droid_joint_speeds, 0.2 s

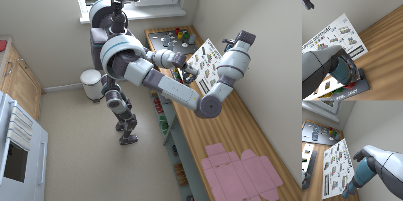R joints 79 48 -53 97 83 -77 -8, 724 -194 1230, 1 -1 -100, 64 77 0, 119, tips 21 -14 152, 30 130 154, 6 130 155. L joints 39 8 -56 117 1 -106 54, 522 -141 978, 0 0 -100, -100 6 0, 22, tips 22 -35 153, 30 -76 155, 6 -78 154. Torso joints 562. Base. Camera -134 -870 2012, 24 51 -83, 94 -34 7

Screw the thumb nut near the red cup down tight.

[0.00, 0.00, 0.00, 0.00, 0.00, 0.00, 0.00, 0.00, 0.000, 0.000, 0.000, 0.000, 0.000, 0.000, 0.000, 0.000, 0.000, 0.00, 0.01, 0.01, 0.00, 0.00, 0.00, 0.00, 0.97, 0.008, -0.061, -0.022, -0.002, 0.039, -0.021, 0.000, 0.019, -0.011, 0.000, 0.000, 0.000, 0.00]
